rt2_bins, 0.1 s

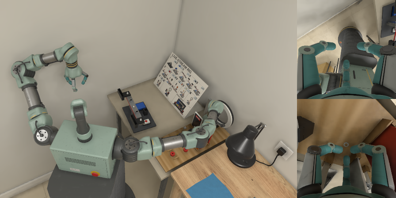R 444 -645 40, -1 6 -100, -64 77 5, 22, tips 0 -19 133, 16 9 133, -16 10 132. L 363 170 361, -1 0 -100, 69 -72 -1, 59, tips 0 38 139, 32 -19 139, -32 -19 139. Base. Camera -560 -343 1340, 68 7 -73, 16 -99 6

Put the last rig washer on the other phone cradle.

0 128 129 123 128 128 128 216 128 128 128 128 128 128 128 128 128 128 128 128 128 128 128 149 128 128 128 128 128 128 128 128 128 128 128 128
